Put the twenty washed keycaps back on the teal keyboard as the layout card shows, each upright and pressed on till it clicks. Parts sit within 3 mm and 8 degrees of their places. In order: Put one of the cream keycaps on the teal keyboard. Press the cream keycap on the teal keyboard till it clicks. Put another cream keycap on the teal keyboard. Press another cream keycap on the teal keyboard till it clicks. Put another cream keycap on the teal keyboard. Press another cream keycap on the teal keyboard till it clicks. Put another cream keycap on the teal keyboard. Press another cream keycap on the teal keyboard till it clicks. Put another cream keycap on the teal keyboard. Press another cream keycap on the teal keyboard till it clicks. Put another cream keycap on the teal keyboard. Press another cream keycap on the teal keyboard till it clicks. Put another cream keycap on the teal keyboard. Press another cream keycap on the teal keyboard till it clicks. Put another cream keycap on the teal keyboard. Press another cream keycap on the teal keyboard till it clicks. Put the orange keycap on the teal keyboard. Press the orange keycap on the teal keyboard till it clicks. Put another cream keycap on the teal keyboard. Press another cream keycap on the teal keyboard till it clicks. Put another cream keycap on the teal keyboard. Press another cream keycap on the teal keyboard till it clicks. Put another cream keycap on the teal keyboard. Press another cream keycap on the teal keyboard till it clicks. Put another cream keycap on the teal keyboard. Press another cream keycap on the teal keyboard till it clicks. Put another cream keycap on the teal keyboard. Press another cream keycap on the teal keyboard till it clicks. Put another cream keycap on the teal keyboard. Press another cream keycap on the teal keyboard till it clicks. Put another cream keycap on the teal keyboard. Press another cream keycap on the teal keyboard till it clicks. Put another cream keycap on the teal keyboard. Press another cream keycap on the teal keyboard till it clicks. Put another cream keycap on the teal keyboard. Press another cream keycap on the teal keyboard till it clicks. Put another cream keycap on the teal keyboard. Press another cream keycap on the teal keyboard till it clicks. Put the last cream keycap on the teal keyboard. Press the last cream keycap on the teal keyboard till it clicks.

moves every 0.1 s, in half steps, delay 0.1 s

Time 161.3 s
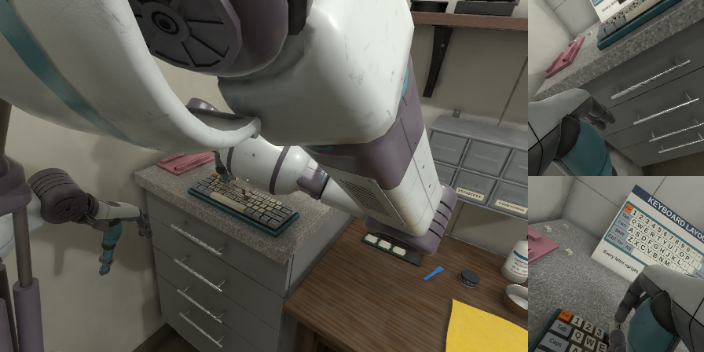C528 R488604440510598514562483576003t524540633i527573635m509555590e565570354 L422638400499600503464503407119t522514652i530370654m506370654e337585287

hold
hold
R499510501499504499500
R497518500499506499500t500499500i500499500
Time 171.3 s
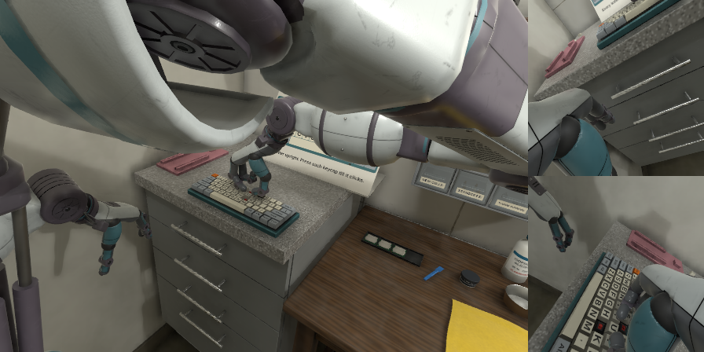C528 R498608428511599493424513564009t524537633i526578634m509554592e597535341 L422638400499600503464503407119t522514652i530370654m506370654e337585287

hold
R504496496i499502503
R503478500t500497500i499505503e505484507
R494468527500506500500i499504502e497484524
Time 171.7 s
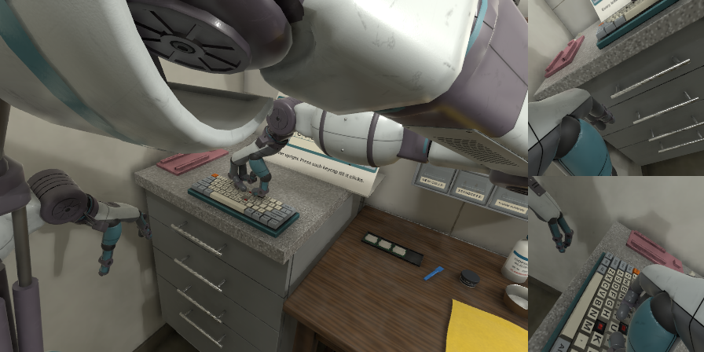C528 R499607428511599492424513564009t524537633i526580636m509554592e598534341 L422638400499600503464502407119t522514652i530370654m506370654e337585287

R486466560500512506500t500498500i500502500m500500501
R476480592499518510500i500500499
R472492618501522511500
R469502626502524513500
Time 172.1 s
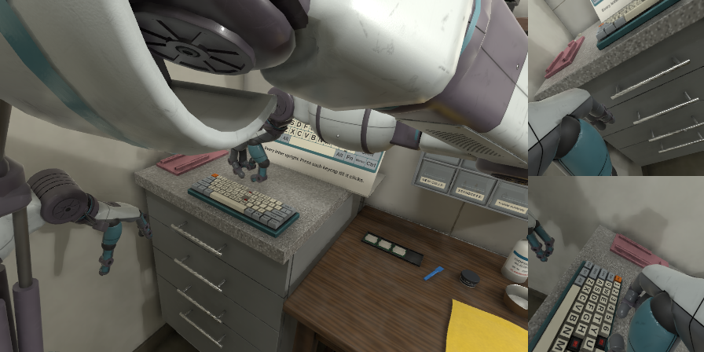C528 R495601443505600491430509571013t524535633i526582636m509554593e591535353 L422638400499600503464503407119t522514652i530370654m506370654e337585287

R469502626505526513500e448520566
R469502623506526511500
R469500623508524512500
R469502623508524512500
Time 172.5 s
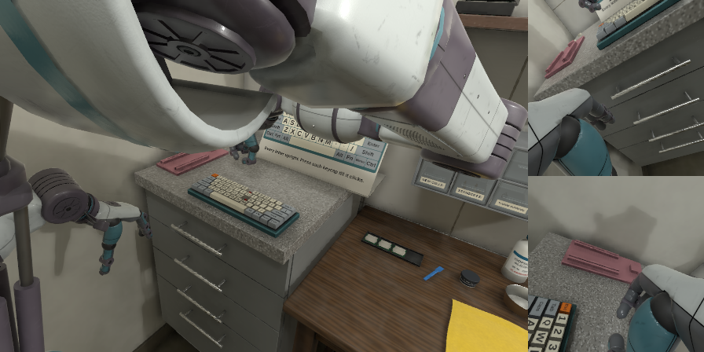C528 R488601470494600493444502583013t524535633i526582635m509554593e579540368 L422638400499600503464503407119t522514652i530370654m506370654e337585287

R469502623508526512500
R468502625509526511500e429514560
R469504623509526511500e425510559
R469502623511526512500e421510558
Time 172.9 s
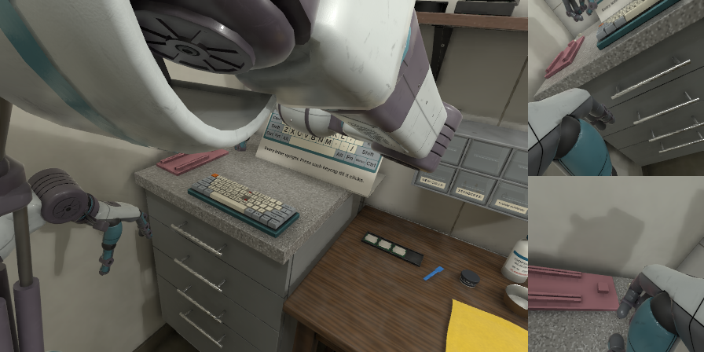C528 R481601498484599498461495592013t524535633i526582635m509554593e562543382 L422638400499600503464503407119t522514652i530370654m506370654e337585287

R469504620512526511500
R473508610512524508500
R475510596510520507500
R482516570507516504500
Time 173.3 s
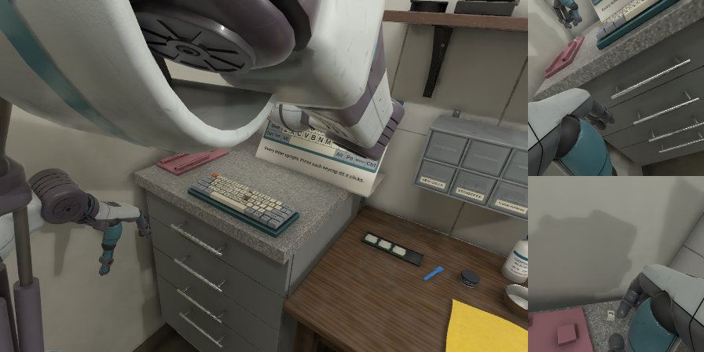C528 R474602523476597507478487597013t524535633i526582635m509554593e544544393 L422638400499600503464503407119t522514652i530370654m506370654e337585287

R489516544506510503500
R497510521507506501500
hold
hold
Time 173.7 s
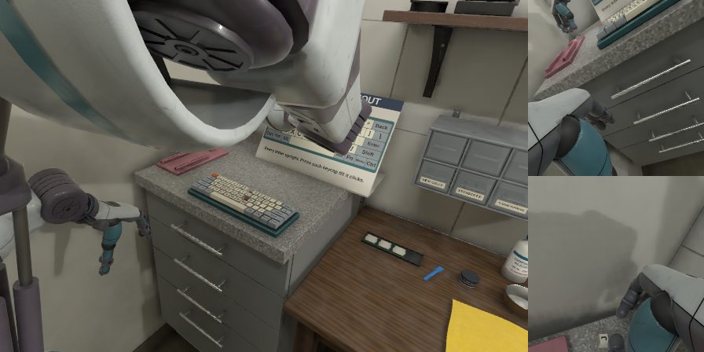C528 R472604531474596511484484597013t524535633i526582635m509554593e538545396 L422638400499600503464503407119t522514652i530370654m506370654e337585287

hold
R490506499
R480514498
R483538498499502499500
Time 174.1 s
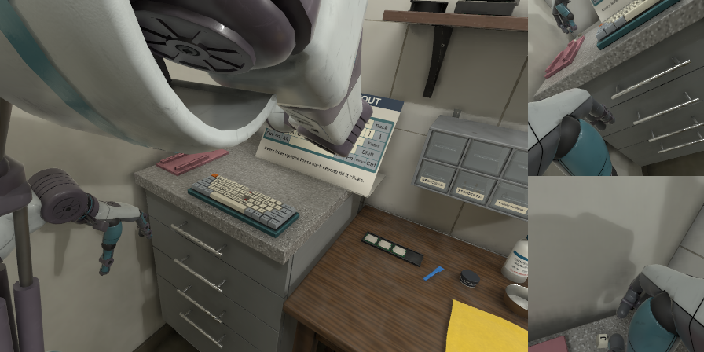C528 R470606531475596512484483597013t524535633i526582635m509554593e537546396 L422638400499600503464503407119t522514652i530370654m506370654e337585287

R496558499t500502500i500498500e479516500
R501550499500500500500t500505500i500495500e486514498
R501524501i501495500e493506499
Ri501495500
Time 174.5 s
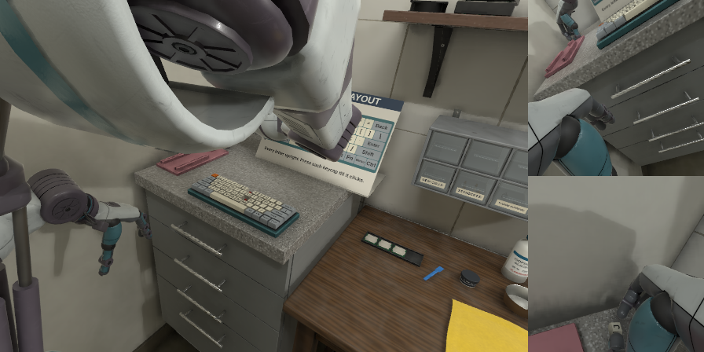C528 R469615531475596512485484598009t524538633i526579636m509554593e533549395 L422638400499600503464503407119t522514652i530370654m506370654e337585287

Ri501495500
R500504500i500495500
Rt500501500i500495500
Rt500498500i500499499
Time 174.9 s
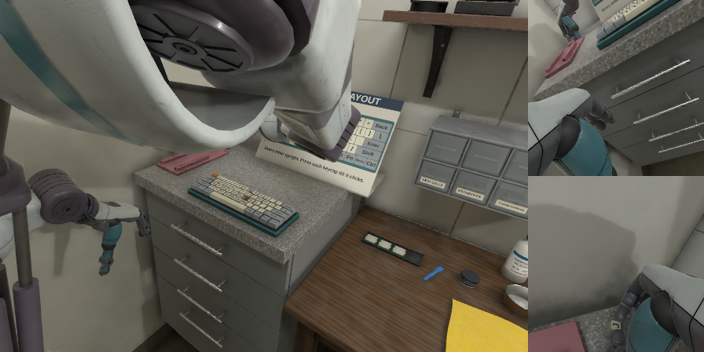C528 R469615531475596512485484598003t524540633i527574636m509554593e533548396 L422638400499600503464503407119t522514652i530370654m506370654e337585287

Ri500500499m500500498
hold
Rt500500501i500499500m500500498
hold
Rm500500499
R500500500
